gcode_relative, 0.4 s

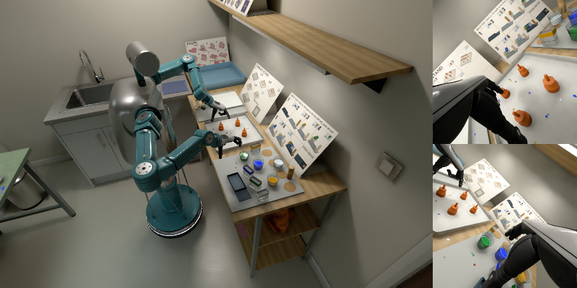R 403 -344 1072, 19 7 -98, 92 33 21, 96, tips 15 -12 123, 21 106 124, 4 106 125. L 465 39 996, 2 -1 -100, -99 13 -3, 70, tips 15 10 124, 16 -105 124, 6 -44 79. Base. Camera 169 -1118 1832, 16 73 -66, 96 -27 -6

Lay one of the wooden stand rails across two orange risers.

T2 G91 G1 X0.2 Y3.0 Z0.0 A0.0 B0.0 C0.0 S68.9
T2 M100 (thumb) 0.0 -4.7 0.4
T2 M100 (index) 0.1 6.3 0.7
T2 M100 (middle) 0.4 -0.2 -1.5
